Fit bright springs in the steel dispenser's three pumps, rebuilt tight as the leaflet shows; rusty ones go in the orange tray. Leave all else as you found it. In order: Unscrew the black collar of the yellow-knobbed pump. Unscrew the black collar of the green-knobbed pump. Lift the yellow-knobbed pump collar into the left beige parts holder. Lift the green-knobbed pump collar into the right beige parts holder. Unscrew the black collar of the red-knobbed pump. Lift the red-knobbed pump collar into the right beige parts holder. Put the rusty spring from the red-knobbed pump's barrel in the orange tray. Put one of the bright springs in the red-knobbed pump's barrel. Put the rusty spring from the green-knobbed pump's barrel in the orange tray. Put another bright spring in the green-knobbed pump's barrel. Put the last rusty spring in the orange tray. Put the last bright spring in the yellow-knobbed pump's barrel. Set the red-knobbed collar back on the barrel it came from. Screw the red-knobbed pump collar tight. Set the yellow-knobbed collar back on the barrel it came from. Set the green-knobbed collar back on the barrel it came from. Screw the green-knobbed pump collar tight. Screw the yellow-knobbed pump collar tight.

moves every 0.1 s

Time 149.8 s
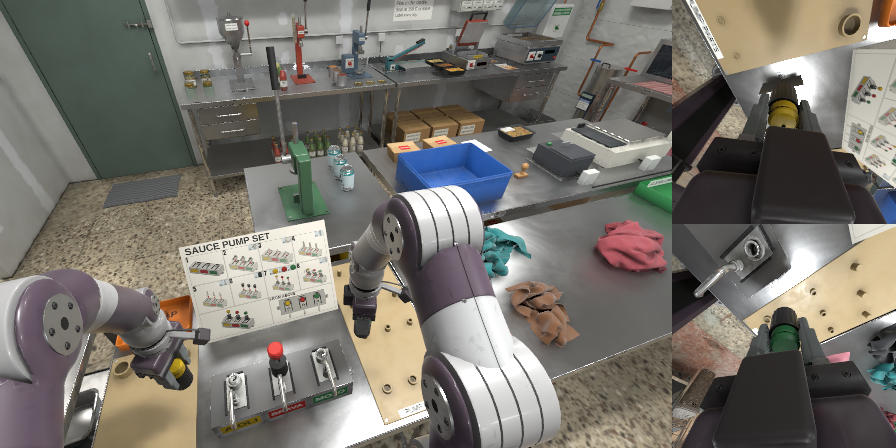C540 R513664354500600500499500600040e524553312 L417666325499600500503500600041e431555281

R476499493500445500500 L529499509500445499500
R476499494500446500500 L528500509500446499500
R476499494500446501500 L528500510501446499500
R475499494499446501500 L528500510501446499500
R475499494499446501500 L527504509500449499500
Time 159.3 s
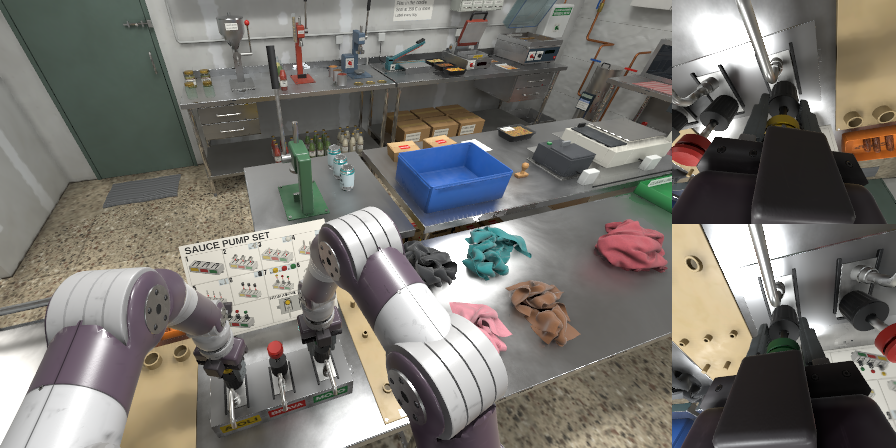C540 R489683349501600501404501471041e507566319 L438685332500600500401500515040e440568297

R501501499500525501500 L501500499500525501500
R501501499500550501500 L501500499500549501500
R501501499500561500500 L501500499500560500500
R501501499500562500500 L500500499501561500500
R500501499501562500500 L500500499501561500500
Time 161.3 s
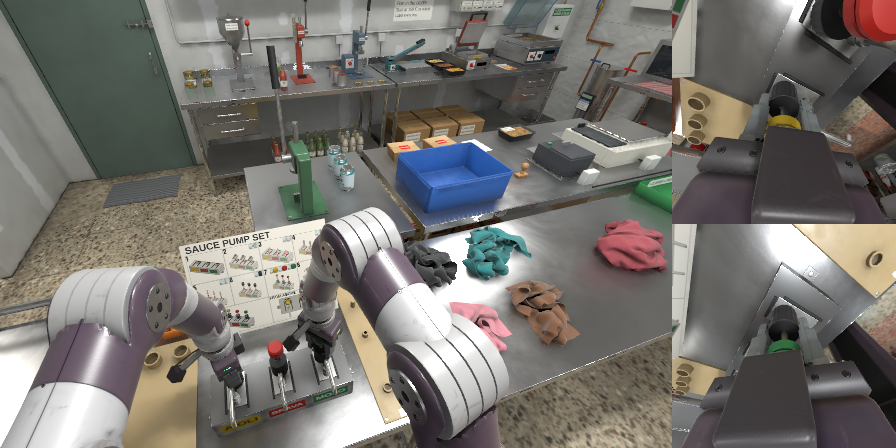C540 R489684349499600500580501440041e507567319 L437686332499600500546500411040e441568297

R502501500500562499500 L503500501500561500500
R502501499500562499500 L503500500500560500500
R502501499500561499500 L503500500500560499500
R502501499500561499500 L503500500500560499500
R502501499500562500500 L503500499500561499500
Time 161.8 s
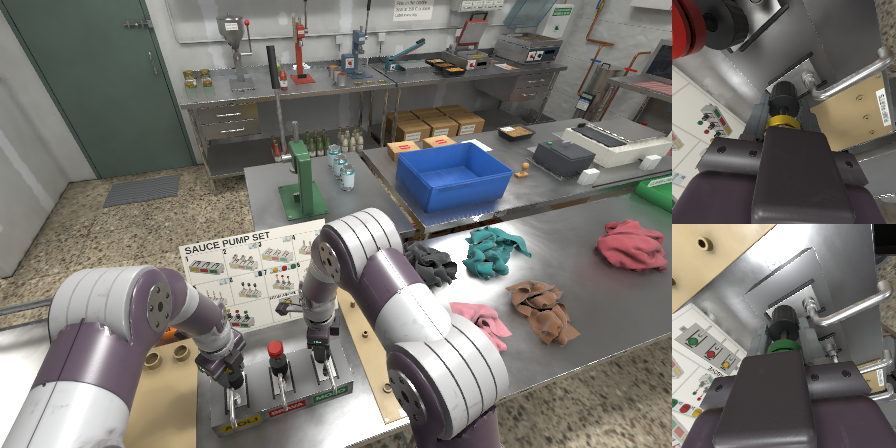C540 R489684349500600500484500401041e507567319 L438686332500600500442500419040e441568297

R502501499500558500510 L502500499500557500510
R502501499500538500507 L502500499501536500507
L502500499501514500500
hold
R500499498500496500500 L500499499500495499500
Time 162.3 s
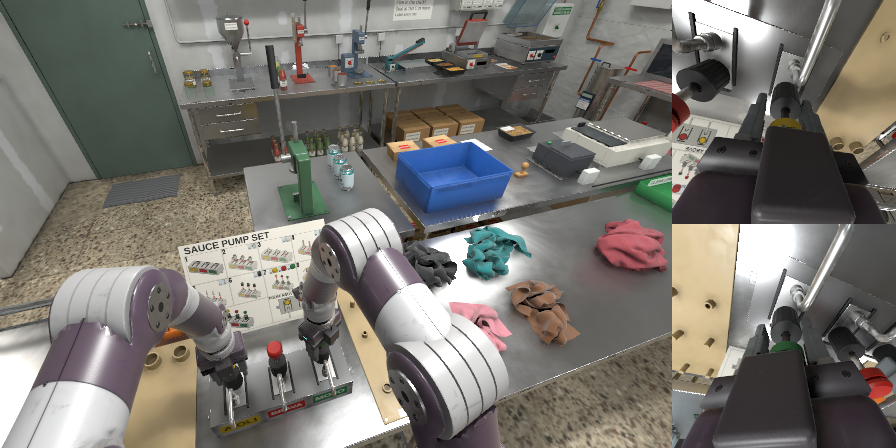C540 R489684349500600500434500425048e506567319 L438686332500600500408500461047e440568297

R500497498500476500500 L500497499500475499500
R500496499500454500500 L500496499500453500500
R500495500500442500500 L500495499500442500500
R501495499500440500500 L501495499500440500500
R501497499499439500500 L501497499500439500500
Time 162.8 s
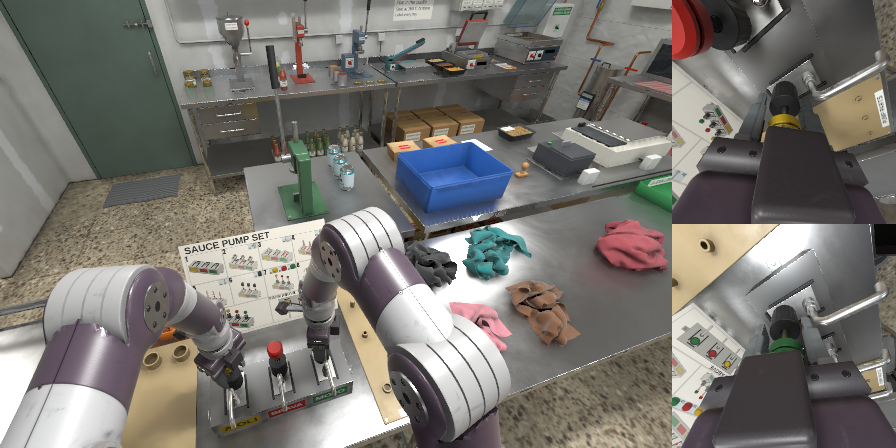C540 R489683348500600501505501400048e507566318 L438684332500600500462500408047e440567296

R500498499499439500500 L500499499500439500500
R500499499500440500500 L500500499500440500500
R500499499500440500500 L500499499500440499500
R500500499499439500500 L501499499500439499500
R500500499499439500500 L500499499500439500500
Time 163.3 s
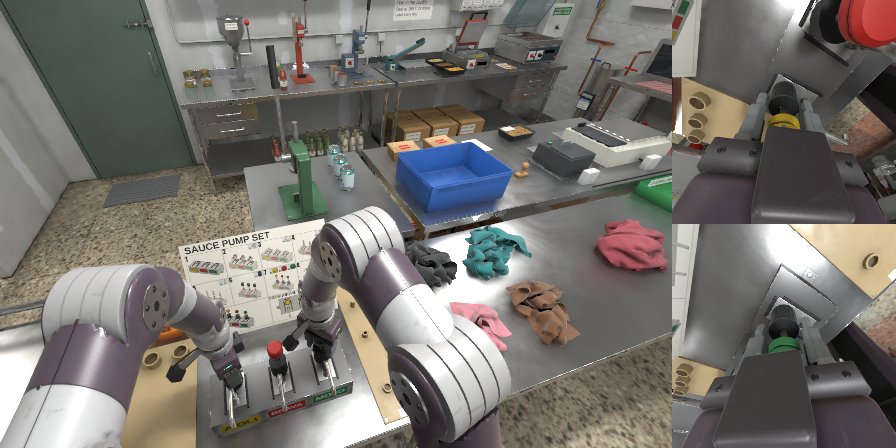C540 R489682348501600500591500460048e507566318 L438684332500600501566500424047e440566296

R501499499500440501500 L500500499499440500500
R501499499500440501500 L501499499500440499500
R501499499500440500500 L501499499500440499500
R500499499500440499500 L500499499500440500500
R500499499499439500500 L500499499500439500500
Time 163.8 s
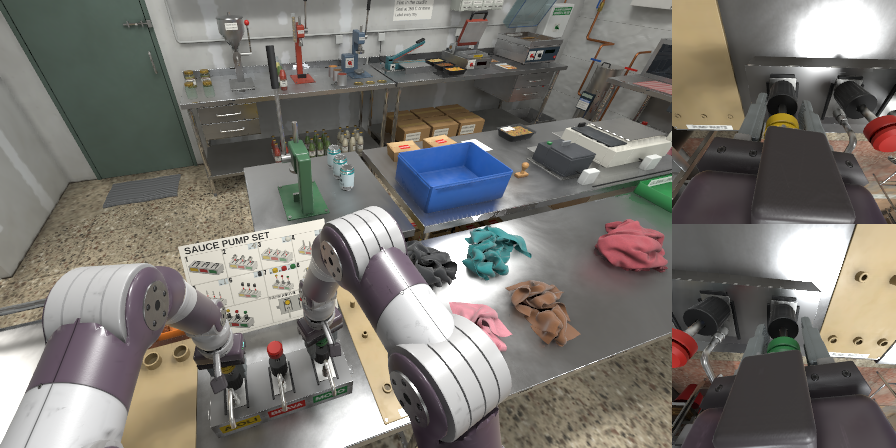C540 R489682348500600501578499563048e507566318 L438684332500600500597500524047e440566297

R500500499499439500500 L500499499500439500500
R501500500500440500500 L501499499500440499500
R500499499500440500500 L501500499500440499500
R500499499500440500500 L500499499500439500500
R500499499500440500500 L500499499500440500500
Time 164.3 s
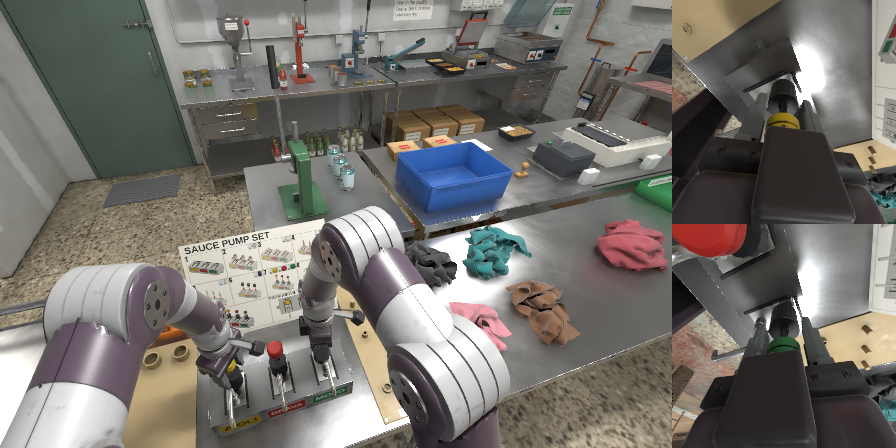C540 R489682348500600500490500599048e507566318 L438684332500600500533500594047e440566297

R501499499500439500500 L500499499500440500500
R501500499500439500500 L500500500500440500500
R500501499500440501500 L501501500500440500500
R500502499499440501500 L501502499500440500500
R501503499499440500500 L500503499500439500500
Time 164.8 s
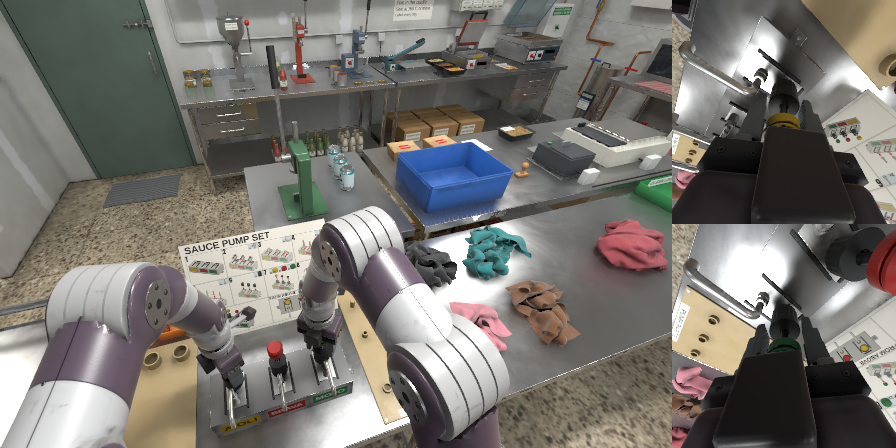C540 R489683348500600500403500526048e507566318 L438685332500600500424500565047e440567297

R501503499500444500485 L500504499500443500486
R500502499500464500500 L500502499501464500500
R500500499500486500500
L501500498500498500500
hold
